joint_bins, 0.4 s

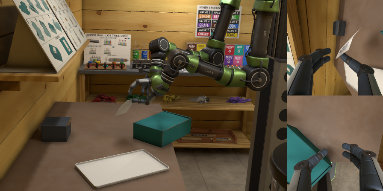R joints -29 11 98 21 -90 103, 526 19 965, 29 -19 -94, 21 -94 26, 37, tips 0 -28 146, 12 26 147, -12 26 146. L joints 6 -5 114 3 -83 -7, 598 249 1019, 91 -3 -41, -41 1 -91, 24, tips 0 22 145, 12 -19 147, -12 -19 147. Torso joints 736. Base. Camera 646 1706 1422, -6 -96 -27, -100 5 3

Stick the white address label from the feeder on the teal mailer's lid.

85 93 156 112 149 115 74 128 128 128 128 128 128 128 128 128 151 148 105 138 130 107 48 128 128 128 128 128 128 128 128 128 128 128 128 128
